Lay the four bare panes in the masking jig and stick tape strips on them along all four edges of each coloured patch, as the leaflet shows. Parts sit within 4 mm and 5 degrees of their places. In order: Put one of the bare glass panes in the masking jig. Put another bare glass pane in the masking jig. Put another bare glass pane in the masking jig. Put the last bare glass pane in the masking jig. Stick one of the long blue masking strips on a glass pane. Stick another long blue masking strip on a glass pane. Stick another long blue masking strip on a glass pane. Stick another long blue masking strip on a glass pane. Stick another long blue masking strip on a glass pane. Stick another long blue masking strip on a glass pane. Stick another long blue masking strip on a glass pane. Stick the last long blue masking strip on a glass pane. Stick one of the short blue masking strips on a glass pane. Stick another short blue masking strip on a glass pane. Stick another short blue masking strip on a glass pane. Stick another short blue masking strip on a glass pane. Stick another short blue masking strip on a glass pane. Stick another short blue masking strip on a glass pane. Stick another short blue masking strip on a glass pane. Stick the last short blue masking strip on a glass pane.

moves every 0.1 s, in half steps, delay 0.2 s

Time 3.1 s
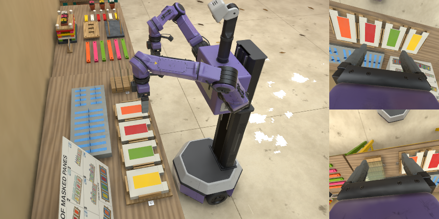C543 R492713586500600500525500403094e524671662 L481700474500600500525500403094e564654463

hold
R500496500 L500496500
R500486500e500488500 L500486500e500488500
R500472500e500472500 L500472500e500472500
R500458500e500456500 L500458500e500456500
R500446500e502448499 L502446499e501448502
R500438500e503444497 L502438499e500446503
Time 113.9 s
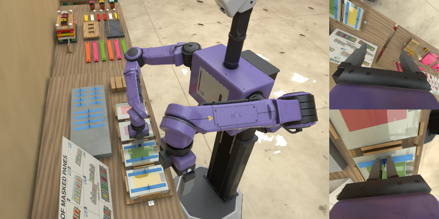C543 R476762466500600500597500523018e468685547 L512660353500600500549500413094e591618379

R500480500
R498462501
R485450507e500480516
R469454513
R439472527
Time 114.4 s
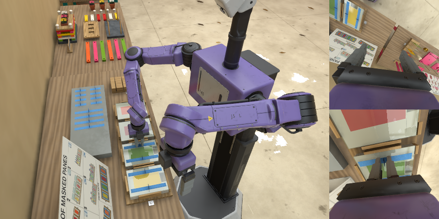C543 R475758466500600500597500523018e468682548 L512660353500600500549500413094e591618379

R412490538
R393502549e510498541
R384506554e511502538
R381506557e510504531
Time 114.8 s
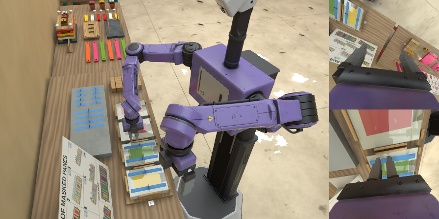C543 R464753471500600500597500523018e469680554 L512660353500600500549500413094e591618379

R380504555e507500521
R380504555e505502512
R380506555e501506502
R380506555
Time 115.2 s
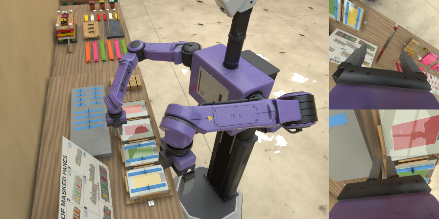C543 R446754480501600500597500523018e470681558 L512660353500600500549500413094e591618379

R380506555
R384506554
R393506549
R414504537
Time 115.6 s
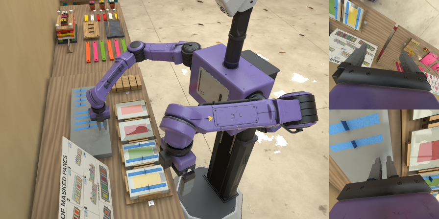C543 R424755489501600500597499523018e470681557 L512660353500600500549500413094e591618379

R439502527e495510475
R467500514
hold
hold
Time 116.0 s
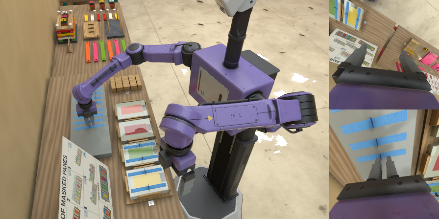C543 R408756497501600500597499523018e468682552 L512660353500600500549500413094e591618379

hold
hold
R499512498
R497524500
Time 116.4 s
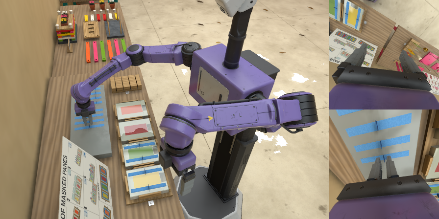C543 R407756498500600500597500523018e468683551 L512660353500600500549500413094e591618379

R500534500
R500532500
hold
R500510500500500500482
